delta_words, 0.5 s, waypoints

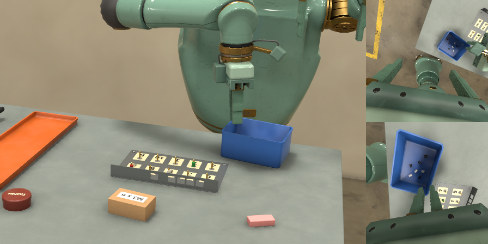R 133 428 1183, 8 100 -3, 13 -4 -99, 14. L 316 254 1237, 0 100 0, -100 0 5, 110. Camera 522, 2 35 94, 100 -6 0

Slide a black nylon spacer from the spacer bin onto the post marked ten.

R right 36 up 8 away 30 tipaway 4 cw 3 tipright 21 L right 0 tipaway 0
